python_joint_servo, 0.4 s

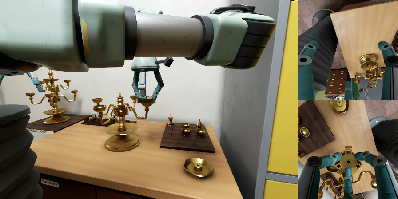R joints 81 78 -59 125 -133 141 65, 344 -396 1119, 1 0 -100, -32 95 0, 34, tips 0 -25 146, 22 13 146, -20 12 146. L joints 88 30 -64 106 -116 125 40, 429 73 1153, -14 -28 -95, 99 4 -15, 142, tips 0 82 147, 71 -41 147, -71 -41 147. Torso joints 433. Base. Camera -133 -394 1198, 98 -2 -18, -3 -100 -2
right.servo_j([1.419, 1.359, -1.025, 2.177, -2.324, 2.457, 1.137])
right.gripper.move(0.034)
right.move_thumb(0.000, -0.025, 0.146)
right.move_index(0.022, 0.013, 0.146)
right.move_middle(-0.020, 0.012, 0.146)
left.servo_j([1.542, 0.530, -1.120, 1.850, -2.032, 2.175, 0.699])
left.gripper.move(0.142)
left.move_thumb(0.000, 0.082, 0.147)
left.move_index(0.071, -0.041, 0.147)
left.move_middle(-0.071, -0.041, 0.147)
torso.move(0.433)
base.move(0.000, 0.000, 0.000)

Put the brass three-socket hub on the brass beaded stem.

right.servo_j([1.760, 0.994, -1.311, 1.917, -2.304, 2.498, 0.962])
right.gripper.move(0.019)
right.move_thumb(0.000, -0.005, 0.136)
right.move_index(-0.004, -0.003, 0.130)
right.move_middle(0.006, -0.004, 0.130)
left.servo_j([1.549, 0.530, -1.118, 1.850, -2.027, 2.178, 0.701])
torso.move(0.430)
